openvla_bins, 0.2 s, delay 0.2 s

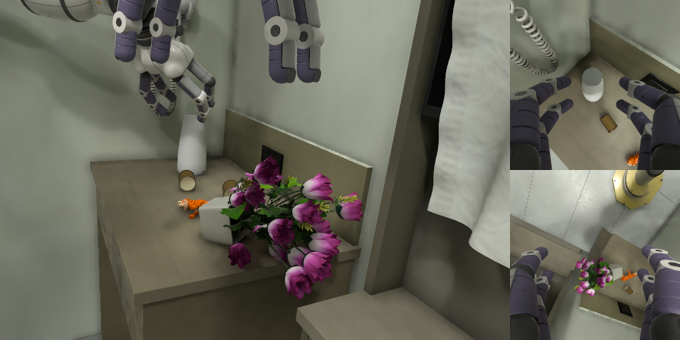R -53 -139 453, -9 95 29, -83 -23 51, 202, tips 29 -117 235, 29 116 235, -29 116 235, -29 -116 235. L -202 -188 1107, 19 57 80, 92 19 -35, 104, tips 29 65 234, 29 -65 235, -29 -65 235, -29 65 235. Camera 384, 9 -95 -29

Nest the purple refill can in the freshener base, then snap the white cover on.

128 128 128 128 128 128 255 128 128 128 128 128 128 128 128 128 128 128 128 128 122 120 128 128 128 133 128 128 128 128 128 128 128 128 128 128 128 128
